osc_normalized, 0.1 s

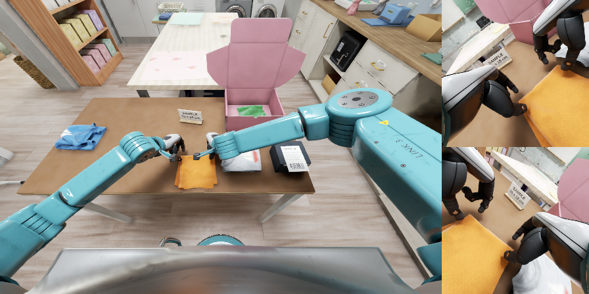R 481 45 846, 0 17 -99, 99 16 3, 19, tips 15 23 124, 15 71 125, 7 44 74. L 473 165 847, 0 -18 -98, -99 13 -2, 19, tips 15 -23 124, 15 -70 125, 7 -43 74. Base. Head 0 54. Camera 137 0 1365, 58 0 -81, 0 -100 0

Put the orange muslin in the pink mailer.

[-0.004, 0.014, -0.024, 0.011, 0.000, 0.012, 0.59, 0.000, 0.000, 0.000, 0.000, 0.000, 0.000, 0.000, 0.000, 0.000, -0.006, -0.002, -0.030, -0.004, 0.006, 0.014, 0.60, 0.000, 0.000, 0.000, 0.000, 0.000, 0.000, 0.000, 0.000, 0.000, 0.000, 0.000, 0.000, 0.000, 0.000]
